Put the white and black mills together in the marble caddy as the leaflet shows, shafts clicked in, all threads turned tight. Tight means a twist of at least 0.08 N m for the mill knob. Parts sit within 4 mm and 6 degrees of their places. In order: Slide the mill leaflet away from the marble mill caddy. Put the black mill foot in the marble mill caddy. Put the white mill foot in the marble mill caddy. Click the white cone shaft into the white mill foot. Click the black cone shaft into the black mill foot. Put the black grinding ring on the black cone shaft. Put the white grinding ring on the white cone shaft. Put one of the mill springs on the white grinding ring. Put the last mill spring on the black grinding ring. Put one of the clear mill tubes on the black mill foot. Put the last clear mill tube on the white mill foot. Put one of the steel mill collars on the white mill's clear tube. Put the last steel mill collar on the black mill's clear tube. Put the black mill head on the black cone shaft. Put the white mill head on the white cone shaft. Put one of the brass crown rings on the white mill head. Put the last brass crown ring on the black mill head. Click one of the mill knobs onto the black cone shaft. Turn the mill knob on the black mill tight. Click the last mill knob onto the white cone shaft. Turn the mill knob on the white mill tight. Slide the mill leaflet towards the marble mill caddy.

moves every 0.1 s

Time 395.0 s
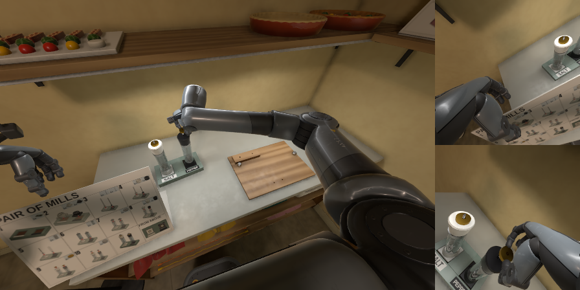C547 R462605372500600500440500580014t517525608i526566609m506544565r487542558e564563326 L387584300517594470550466420060t517491624i527415625m506415625r484415621e379522207 E484547

R498502498
R500503499
R501503500
R501503500e500497501
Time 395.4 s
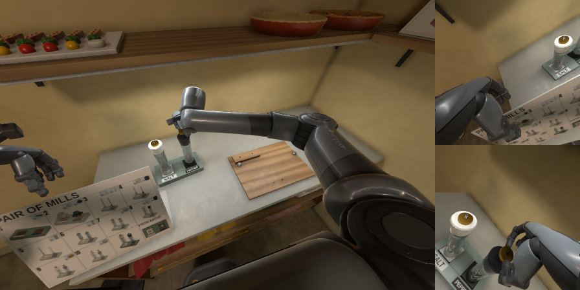C547 R461606372500600500440500580014t517525608i526566609m506544565r487542558e564564326 L387584300517594470549466420060t517491624i527415625m506415625r484415621e379522207 E484547

R500503500
R500503500
R500504500
R500505500
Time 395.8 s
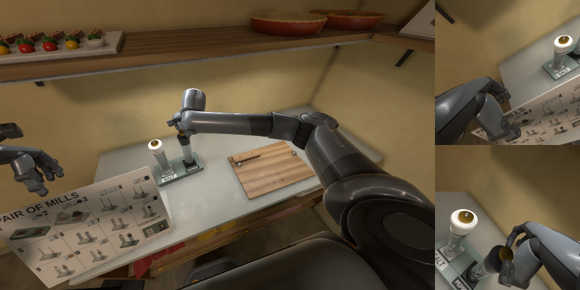C547 R461607372500600500440500580014t517525608i526566609m506544565r487542558e564564326 L388584300517594470549466420060t517491624i527415625m506415625r484415621e379522207 E484547

R500505500
R500505500
R500506500
R500499500
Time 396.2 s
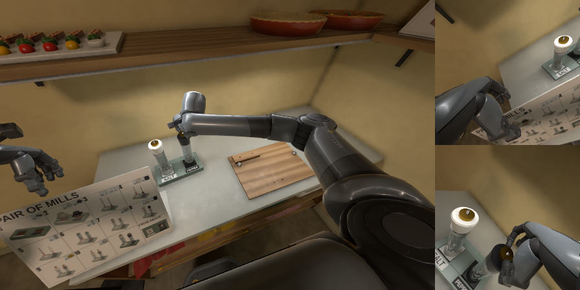C547 R461610372500600500440500580013t517525607i526566609m506544565r487542558e564565326 L387583300517594470550466420060t517491624i527415625m506415625r484415621e379522207 E484547

R500495500
hold
hold
hold
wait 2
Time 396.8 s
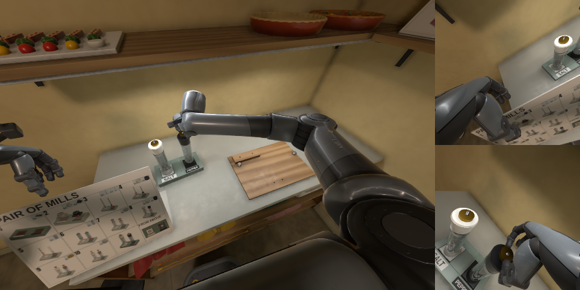C547 R461609372500600500440500580013t517525607i526566609m506544565r487542558e564564326 L387584300517594470550466420060t517491624i527415625m506415625r484415621e379522207 E484547

R501500501
R501500501499500499500
R500500501
R499500500
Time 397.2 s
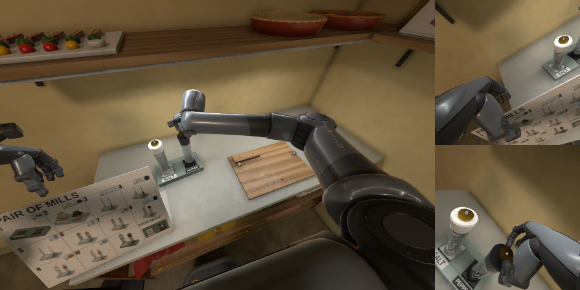C547 R461609372501600499440501580013t517525607i526566609m506544565r487542558e563564326 L387584300517594470549466420060t517491624i527415625m506415625r484415621e379522207 E484547

R499500499
R500500498t502502499
hold
R501500499
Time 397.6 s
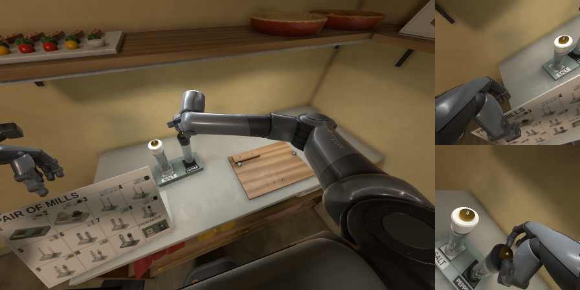C547 R461609372500600499440501580014t518525608i526566609m506544565r487542558e563564326 L387584300517594470549466420060t517491624i527415625m506415625r484415621e379522207 E484547

R502500500
hold
R501500501
R500500501
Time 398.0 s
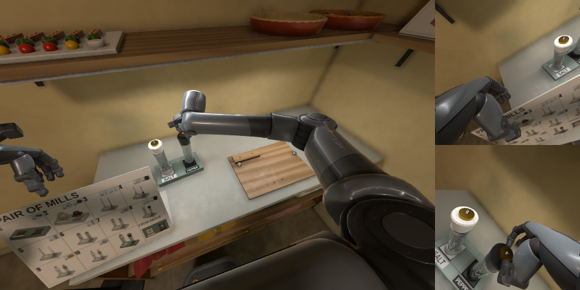C547 R462609372501600499440501580014t519525608i526566609m506544565r487542558e564564326 L387584300517594470549466420060t517491624i527415625m506415625r484415621e379522207 E484547

R500501501
R499502500
R499503499
R500504499
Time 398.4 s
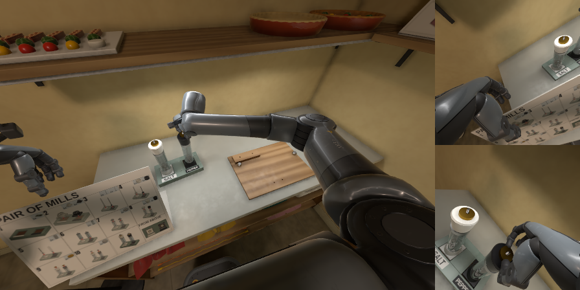C547 R461610372501600499440501580014t519525608i526566609m506544565r487542558e563565326 L387584300517594470549466420060t517491624i527415625m506415625r484415621e379522207 E484547

R500504500
R500503500
Rt499502499
R500500500
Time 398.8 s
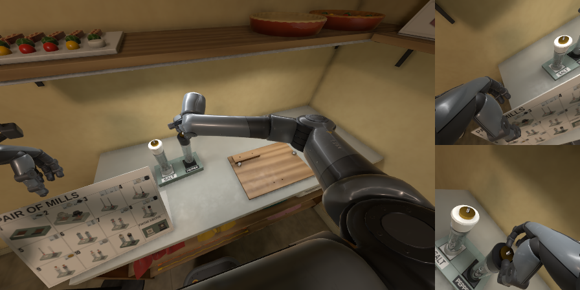C547 R461611372500600499440501580014t518525608i526566609m506544565r487542558e563565326 L387583300517594470550466420060t517491624i527415625m506415625r484415621e379522207 E484547

hold
hold
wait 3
R500499500i500496499
Rt500501500i500499500
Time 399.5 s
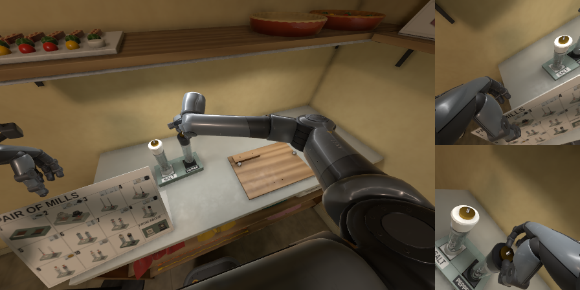C547 R461610372501600499440501580014t518525608i526566609m506544565r487542558e563565326 L387584300517594470549466420060t517491624i527415625m506415625r484415621e379522207 E484547

Rt500499500i500501500
Rt500498500i500501500
Rt500498500i500502500
Rt500497500i500502500
Rt500494500i500506500m500500502r500499502
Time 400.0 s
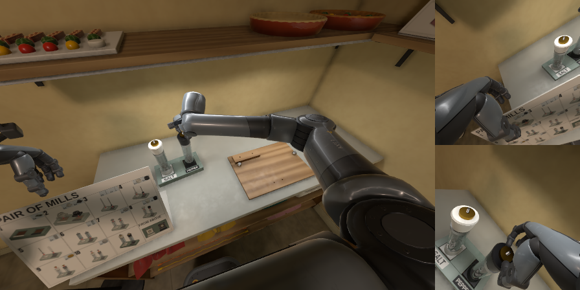C547 R461610372501600499440501580017t517522608i526569609m506544565r487542558e563565326 L387584300517594470549466420060t517491624i527415625m506415625r484415621e379522207 E484547

Rt500496500m500499505r500499505
Rm500500506r500499506
R501499501m500500506r500499505
R503494503m500500504r500500504
